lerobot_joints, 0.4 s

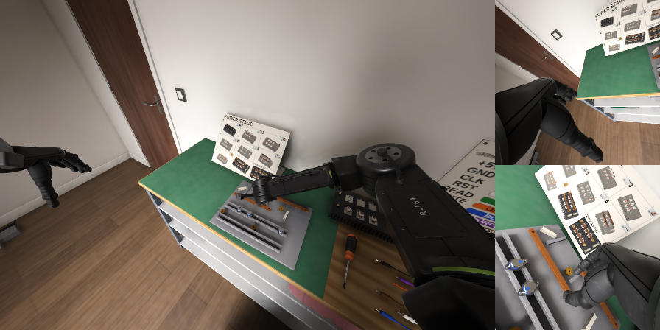R joints 90 28 -120 99 42 -65 106, 555 -116 102, 0 -2 -100, 97 -24 0, 18, tips 12 18 104, 13 61 105, 5 37 62, -8 33 56, -18 33 50. L joints 156 85 -129 127 86 -80 42, 425 332 403, 0 0 -100, -100 0 0, 81, tips 13 10 103, 18 -89 104, 3 -90 105, -11 -90 102, -24 -88 86. Torso joints 836. Base. Camera 138 -10 663, 75 -10 -65, -13 -99 0
{"right_j1.pos": 89.5, "right_j2.pos": 28.4, "right_j3.pos": -120.1, "right_j4.pos": 99.2, "right_j5.pos": 42.4, "right_j6.pos": -65.3, "right_j7.pos": 106.2, "right_grip.pos": 22, "right_thumb_x.pos": 12.5, "right_thumb_y.pos": 18.4, "right_thumb_z.pos": 104.4, "right_index_x.pos": 12.7, "right_index_y.pos": 60.6, "right_index_z.pos": 105.4, "right_middle_x.pos": 5.5, "right_middle_y.pos": 36.7, "right_middle_z.pos": 61.9, "right_ring_x.pos": -8.2, "right_ring_y.pos": 33.4, "right_ring_z.pos": 55.6, "right_little_x.pos": -17.9, "right_little_y.pos": 32.9, "right_little_z.pos": 50.1, "left_j1.pos": 155.8, "left_j2.pos": 84.7, "left_j3.pos": -129.3, "left_j4.pos": 127.2, "left_j5.pos": 85.6, "left_j6.pos": -80.1, "left_j7.pos": 42.0, "left_grip.pos": 100, "left_thumb_x.pos": 12.6, "left_thumb_y.pos": 10.4, "left_thumb_z.pos": 103.3, "left_index_x.pos": 17.7, "left_index_y.pos": -89.0, "left_index_z.pos": 104.3, "left_middle_x.pos": 3.3, "left_middle_y.pos": -89.5, "left_middle_z.pos": 105.3, "left_ring_x.pos": -10.5, "left_ring_y.pos": -90.1, "left_ring_z.pos": 102.1, "left_little_x.pos": -23.7, "left_little_y.pos": -87.9, "left_little_z.pos": 85.7, "t1.pos": 835.9, "forward.pos": 0.0, "left.pos": 0.0, "turn_left.pos": 0.0}

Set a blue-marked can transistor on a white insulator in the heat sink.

{"right_j1.pos": 86.0, "right_j2.pos": 17.0, "right_j3.pos": -119.7, "right_j4.pos": 86.2, "right_j5.pos": 43.2, "right_j6.pos": -53.3, "right_j7.pos": 93.9, "right_grip.pos": 22, "right_thumb_x.pos": 12.6, "right_thumb_y.pos": 18.2, "right_thumb_z.pos": 104.4, "right_index_x.pos": 12.7, "right_index_y.pos": 60.1, "right_index_z.pos": 105.4, "right_middle_x.pos": 5.4, "right_middle_y.pos": 36.3, "right_middle_z.pos": 62.4, "right_ring_x.pos": -8.2, "right_ring_y.pos": 33.4, "right_ring_z.pos": 55.7, "right_little_x.pos": -17.8, "right_little_y.pos": 33.0, "right_little_z.pos": 50.1, "left_j1.pos": 155.9, "left_j2.pos": 84.6, "left_j3.pos": -129.2, "left_j4.pos": 127.2, "left_j5.pos": 85.7, "left_j6.pos": -80.1, "left_j7.pos": 42.0, "left_grip.pos": 100, "left_thumb_x.pos": 12.6, "left_thumb_y.pos": 10.4, "left_thumb_z.pos": 103.3, "left_index_x.pos": 17.7, "left_index_y.pos": -89.0, "left_index_z.pos": 104.3, "left_middle_x.pos": 3.3, "left_middle_y.pos": -89.5, "left_middle_z.pos": 105.3, "left_ring_x.pos": -10.5, "left_ring_y.pos": -90.1, "left_ring_z.pos": 102.1, "left_little_x.pos": -23.7, "left_little_y.pos": -87.9, "left_little_z.pos": 85.7, "t1.pos": 835.7, "forward.pos": 0.1, "left.pos": 0.1, "turn_left.pos": 0.0}
